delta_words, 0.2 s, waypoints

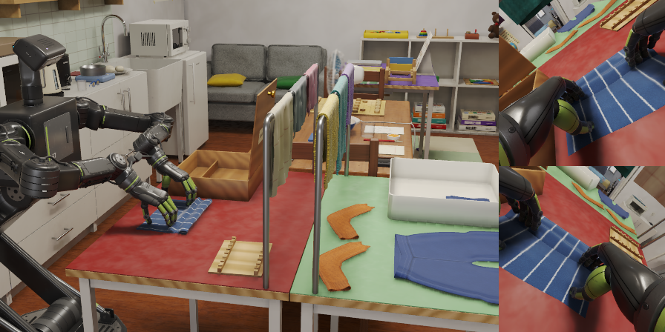R -276 728 1763, 12 99 11, 98 -11 -15, 56, tips 15 10 125, 21 81 126, 4 81 125, -13 82 122, -28 84 109. L -239 728 1912, 8 99 -15, -95 11 28, 57, tips 15 -10 125, 21 -81 125, 4 -82 125, -13 -82 122, -27 -84 110. Base. Camera 1527, 0 30 95, 100 1 0

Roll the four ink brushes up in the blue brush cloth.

R right 3 down 2 near 1 tipaway 0 open 7t499496500i500503500m500503500r500503500l500503500 L right 2 down 3 tipaway 0 open 9t499506499i500497500m500497500r500497500l500498500 B500500500
